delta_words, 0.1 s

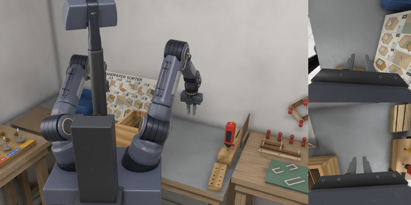R 204 821 1582, 6 99 12, 90 0 -43, 19. L -311 843 1752, 0 100 -1, 42 1 91, 30. Base. Camera 1019, 0 43 90, 100 0 0

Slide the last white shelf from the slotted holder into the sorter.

R right 66 away 3 tipaway 0 L right 0 B500500500
